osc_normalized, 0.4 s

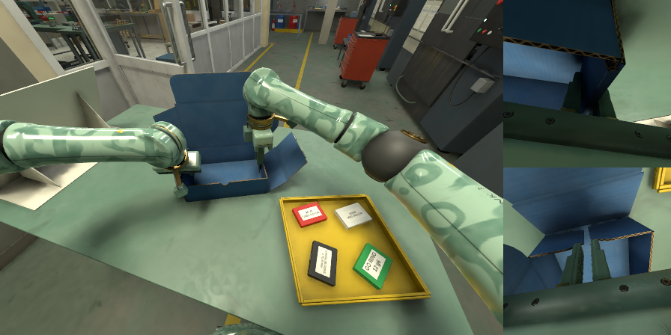R 569 -24 80, -2 -1 -100, -99 -14 2, 12. L 540 203 45, 45 11 -89, -12 99 6, 15. Base. Head 0 46. Camera 181 1 440, 69 0 -72, 0 -100 0

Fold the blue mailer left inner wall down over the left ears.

[0.000, 0.000, 0.000, 0.000, 0.000, 0.000, 0.74, 0.003, 0.014, 0.000, -0.240, -0.031, -0.001, 0.90, 0.000, -0.001, -0.002, 0.000, 0.000]
